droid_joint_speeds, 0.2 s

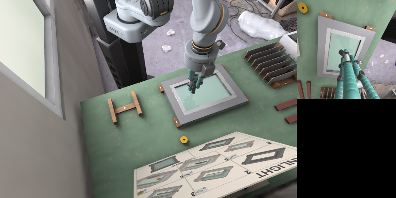R joints 1 20 17 128 -10 40 32, 482 -103 86, 1 0 -100, -89 -45 -1, 22. Torso joints 761. Base. Camera 640 -485 661, -39 33 -86, 75 66 -9

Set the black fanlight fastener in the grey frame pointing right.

[-0.29, 0.40, -0.24, 0.41, 0.01, -0.18, 1.29, 0.91, 0.000, 0.000, 0.000, 0.00]
